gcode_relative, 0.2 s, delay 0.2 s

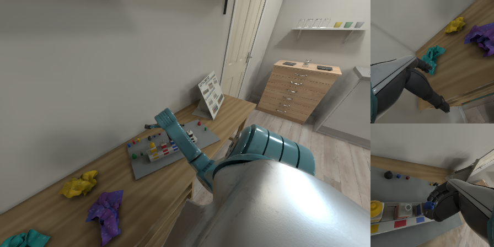R 429 -472 889, 0 0 -100, 36 -93 0, 23, tips 15 29 124, 24 67 125, 7 67 125. L 374 179 914, -6 0 -100, -100 0 6, 96, tips 15 12 123, 21 -106 124, 4 -106 125. Base. Head -60 38. Camera 114 -74 1370, 39 -68 -61, -87 -50 0

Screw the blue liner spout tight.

T1 G91 G1 X-1.0 Y-0.3 Z0.4 A0.1 B0.1 C23.2 S30.3
T1 M100 (thumb) -0.1 -1.4 0.0
